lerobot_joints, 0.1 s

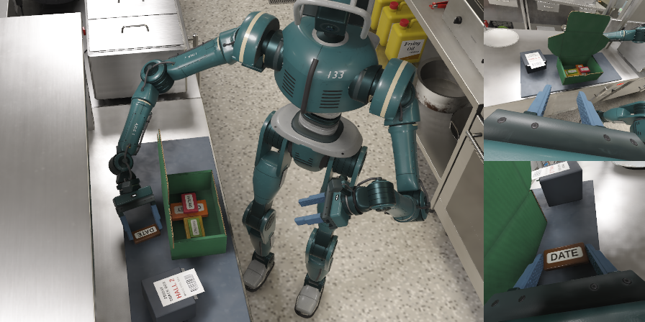R joints 46 53 -66 68 -49 39 -80, 573 -283 31, 47 67 -57, 82 -58 0, 79. L joints 40 29 -8 106 -96 96 -32, 483 142 298, 21 -79 -57, -97 -25 0, 50. Torso joints 502. Base. Camera 1425 387 1525, -61 -27 -74, -46 89 5
{"right_j1.pos": 46.2, "right_j2.pos": 53.1, "right_j3.pos": -66.4, "right_j4.pos": 67.9, "right_j5.pos": -49.1, "right_j6.pos": 39.4, "right_j7.pos": -80.3, "right_grip.pos": 72, "left_j1.pos": 40.3, "left_j2.pos": 28.5, "left_j3.pos": -8.1, "left_j4.pos": 106.3, "left_j5.pos": -95.7, "left_j6.pos": 96.0, "left_j7.pos": -31.8, "left_grip.pos": 45, "t1.pos": 502.2, "forward.pos": 0.0, "left.pos": 0.0, "turn_left.pos": 0.0}

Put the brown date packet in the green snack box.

{"right_j1.pos": 46.6, "right_j2.pos": 56.0, "right_j3.pos": -66.3, "right_j4.pos": 71.1, "right_j5.pos": -49.1, "right_j6.pos": 39.6, "right_j7.pos": -78.6, "right_grip.pos": 66, "left_j1.pos": 40.3, "left_j2.pos": 28.5, "left_j3.pos": -8.1, "left_j4.pos": 106.4, "left_j5.pos": -95.7, "left_j6.pos": 96.0, "left_j7.pos": -31.7, "left_grip.pos": 45, "t1.pos": 502.2, "forward.pos": 0.1, "left.pos": 0.0, "turn_left.pos": 0.0}
